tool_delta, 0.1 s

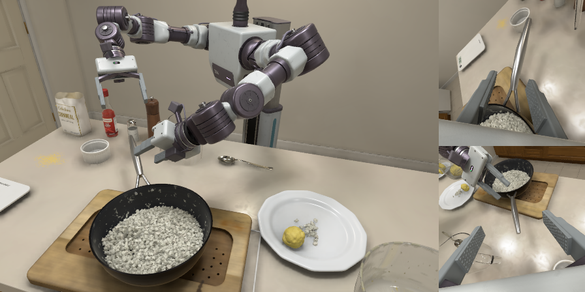R -261 309 746, 32 60 -73, -92 1 -39, 104. L -174 394 593, -74 59 31, 67 63 40, 50. Camera 544, 1 52 85, 100 -3 0

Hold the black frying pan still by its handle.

R500499500 L499501507501500500500
